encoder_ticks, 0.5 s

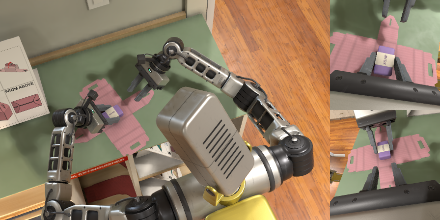R joints 60 4 -46 64 -93 82 -59, 502 94 964, -17 75 -64, 97 22 0, 33. L joints 39 50 -34 95 -85 74 -52, 481 189 922, 15 -69 -70, -98 -22 0, 45. Torso joints 407. Base. Camera -287 266 2481, 41 -14 -90, -38 -93 -2
2733,2098,1524,2780,986,2980,1377,33,2487,2616,1659,3130,1086,2891,1451,45,407,0,0,2048

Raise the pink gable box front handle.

2724,2084,1514,2769,977,2962,1372,33,2504,2627,1664,3155,1092,2904,1479,70,407,0,0,2048
